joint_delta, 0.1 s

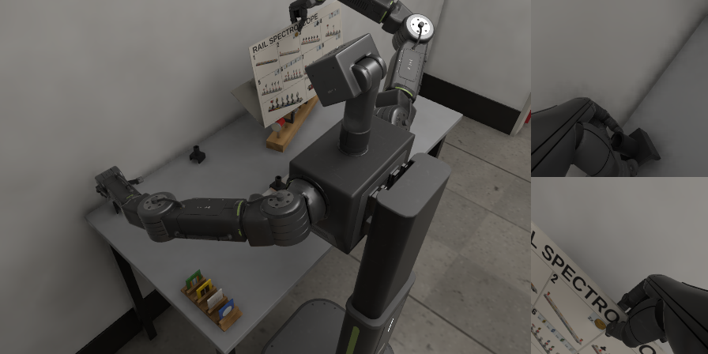R joints 146 65 -123 86 99 -74 17, 535 -411 433, 0 0 -100, 100 1 0, 0, tips 13 32 104, 20 42 105, 2 41 103, -9 36 47, -18 35 43. L joints 73 32 -90 43 92 -36 -8, 708 283 45, 1 0 -100, -96 28 -1, 21, tips 12 -16 104, 13 -62 105, 5 -37 63, -8 -34 55, -18 -32 50. Torso joints 776. Base. Camera -297 689 1113, 47 -53 -71, -75 -66 -1

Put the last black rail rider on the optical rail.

R501500500500500499500501t502524489i495485493m503495498r500500500l500500500 L500500500501500500500494t501496500i500505500m500500500r500500499l500500500 B500500500
